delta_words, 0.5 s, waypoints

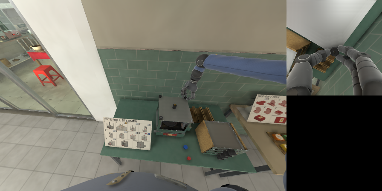R 403 660 622, 0 100 0, -41 0 91, 17, tips 0 -22 176, 15 19 178, -15 16 178. Base. Camera 977, 0 72 70, 100 1 0

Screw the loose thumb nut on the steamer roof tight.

R left 1 up 1 near 2 tipnear 1 cw 40 close 15t500519492i500485494m500486494 B500500500
